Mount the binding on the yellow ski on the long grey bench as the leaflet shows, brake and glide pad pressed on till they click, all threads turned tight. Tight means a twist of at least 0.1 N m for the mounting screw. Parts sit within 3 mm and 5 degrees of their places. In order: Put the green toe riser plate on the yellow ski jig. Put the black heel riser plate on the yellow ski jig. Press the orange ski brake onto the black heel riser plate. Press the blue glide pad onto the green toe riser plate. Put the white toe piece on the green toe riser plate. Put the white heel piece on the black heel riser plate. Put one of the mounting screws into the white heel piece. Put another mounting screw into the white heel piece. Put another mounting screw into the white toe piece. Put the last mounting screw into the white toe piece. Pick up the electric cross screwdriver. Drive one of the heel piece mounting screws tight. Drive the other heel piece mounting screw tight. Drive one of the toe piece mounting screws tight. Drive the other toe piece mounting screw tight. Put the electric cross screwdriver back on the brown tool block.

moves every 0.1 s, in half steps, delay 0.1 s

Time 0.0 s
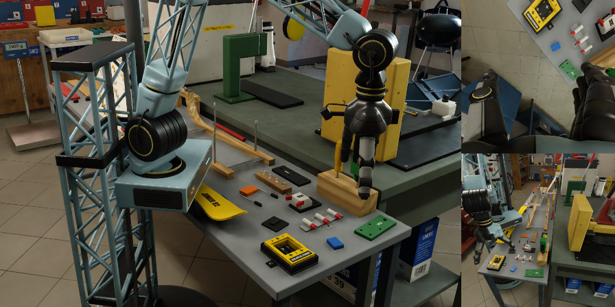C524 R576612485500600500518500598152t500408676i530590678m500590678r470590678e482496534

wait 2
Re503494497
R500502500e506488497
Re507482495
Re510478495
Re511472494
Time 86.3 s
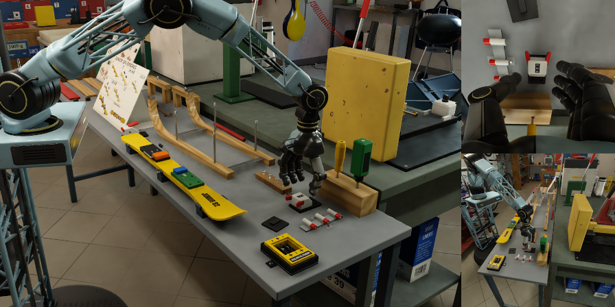C524 R557658557500600500447500585064t500455676i530542678m500542678r470542678e465522538

R500546500
R500536500
R500518500
hold
hold
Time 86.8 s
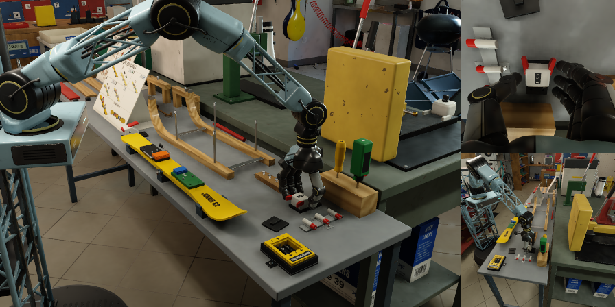C524 R557669557500600500447500585064t500455676i530542678m500542678r470542678e468528538

hold
hold
Rt500504500i500497500m500497500r500497500
Rt500505500i500495500m500495500r500495500
Rt500505500
Rt500505500i500495500m500495500r500495500
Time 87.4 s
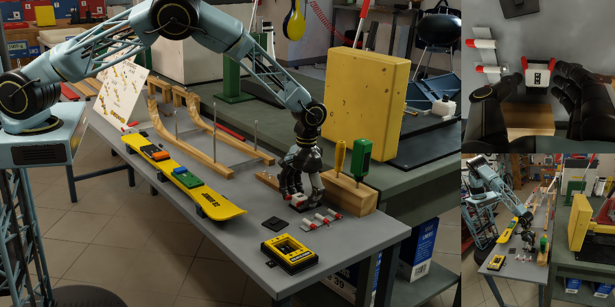C524 R557669557500600500447500585058t500458676i530539678m500539678r470539678e468528538

Rt500505500i500495500m500495500r500495500
Rt500505500i500495500r500495500
Rt500505500i500495500m500496500r500495500
Rt500505500i500495500m500496500r500495500
Rt500500499i500501500m500496500r500495500
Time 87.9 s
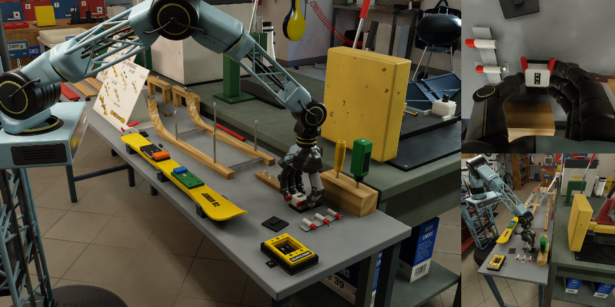C524 R557669557500600500447500585046t500464676i530534678m500533678r470532678e468528538

Rm500496500r500495500
Rm500501500r500495500
Rm500501500r500496500
Rr500496500
Rt500499500r500495500
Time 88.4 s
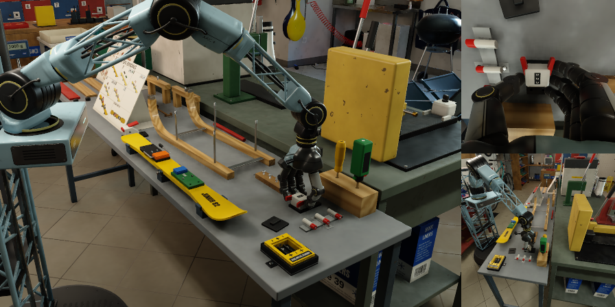C524 R557669557500600500447500585045t500463675i530535678m500532678r470526678e468528538

hold
Rr500495500
Rr500495500
Rr500495500
Rr500495500
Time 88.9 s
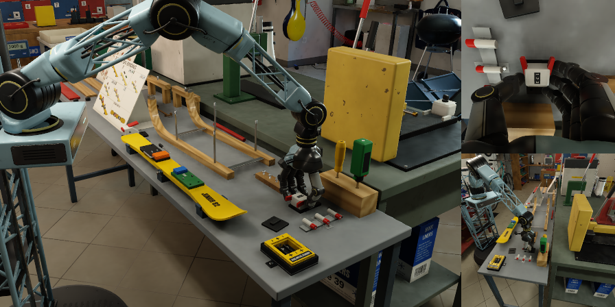C524 R557669557500600500447500585046t500463675i530535678m500532678r470520678e468528538

Rr500495500
Rr500495500
Rr500494500
Rr500494500
Rr500494500
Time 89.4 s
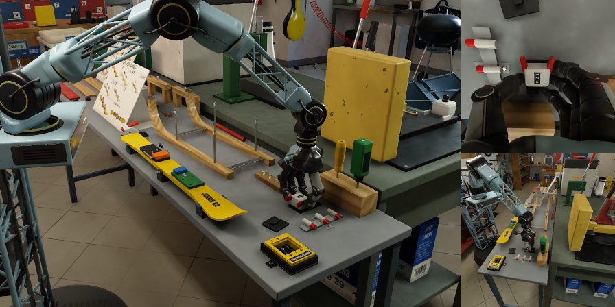C524 R557669557500600500447500585046t500463675i530535678m500532678r470513678e468528538

Rt500503500i500498500m500498500r500498499
Rt500511498i500494499m500494499r500495497
Rt500519495i500489498m500490498r500492496
Rt500515496i500492498m500492498r500494497
R500490500t500513497i500491498m500490498r500496499
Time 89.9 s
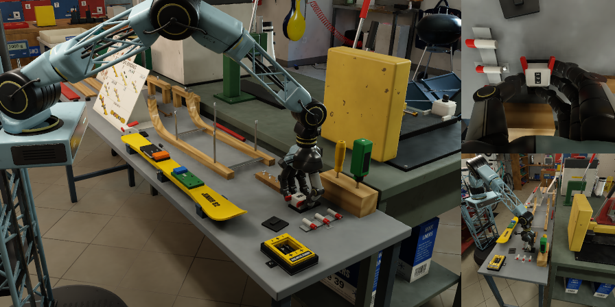C524 R557669557500600500447500585041t500467675i530533678m500531678r470504676e468528538

R500474500m500489498
R500458500
R500454500
R500464500t500513497m500488497r500499500
R500482500t500515496i500490498m500487497r500498499
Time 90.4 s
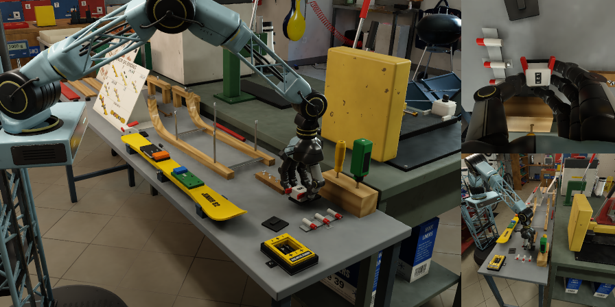C524 R557661557500600500447500585041t500467675i530533678m500531678r470502675e466524538

Rt500517494i500488497m500486496r500497498
Rt500518494m500485496
Rt500519494i500487497m500484496r500497499
R494498500500502500500
R470494505500516500500
R441490514500530500500
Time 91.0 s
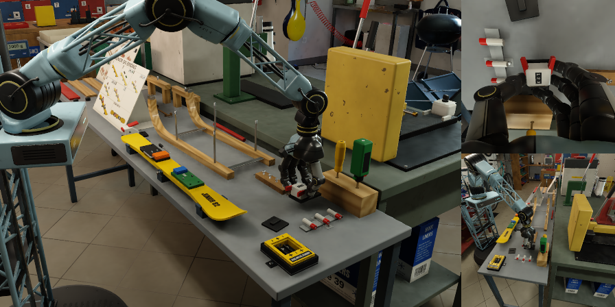C524 R557660557500600500447500585040t500468675i530533678m500531678r470498673e466523538

R414482522500544500500
R399480526500550500500
R393480527500556500500
R391482527503556500500
R389482528503556500500
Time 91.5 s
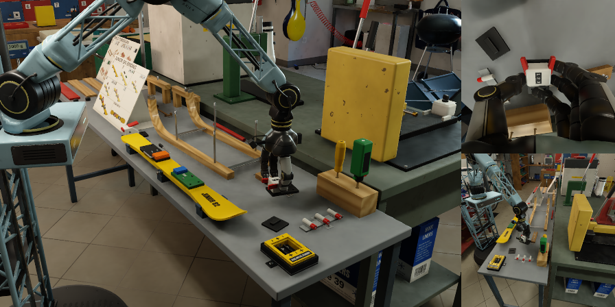C524 R537657562501600500481500598040t500468675i530533678m500531678r470497673e455507545

R389482525501556501500
R389480528500556503500
R392480528501556501500
R391480527500556500500
R391482527500556500500
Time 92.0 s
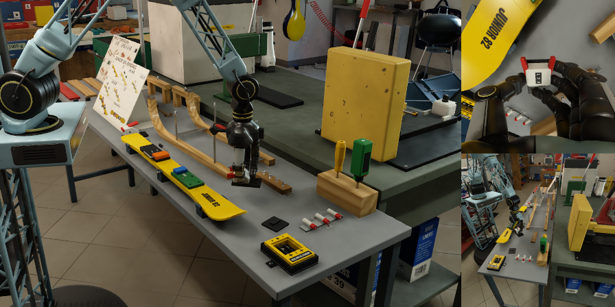C524 R509653569503600501531498595040t500468675i530533678m500531678r470497673e441490556

R391482530500556500500
R392482528501556501500
R392480525500556503500
R398484525499552501500
R416500523499544501500
